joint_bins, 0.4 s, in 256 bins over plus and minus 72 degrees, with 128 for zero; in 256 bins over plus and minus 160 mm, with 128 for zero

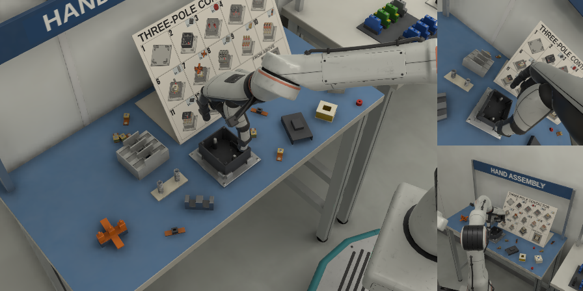R joints -16 -4 111 -44 53 39, 597 85 112, 0 -1 -100, 94 -35 0, 68, tips 21 5 177, 22 127 178, 9 62 105, -14 58 93, -31 56 84. Torso joints 337. Base. Camera 230 835 1115, 28 -55 -79, -89 -45 0

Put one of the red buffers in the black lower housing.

149 118 130 145 126 97 79 128 138 128 128 115 128 128 128 128 128 128 128 128 128 128 128 128 128 128
